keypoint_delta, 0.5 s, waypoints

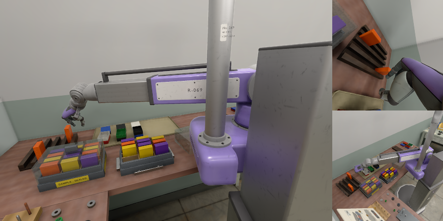R -470 305 736, 2 86 50, -100 0 5, 14, tips 16 24 122, 15 71 123, 6 36 87, -8 32 79, -18 32 70. Base. Camera 441, -2 33 95, 100 5 0

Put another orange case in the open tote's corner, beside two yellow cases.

R421513565448500504461500481t500500500i500500500m500500500r500499499l500500500 B500500500
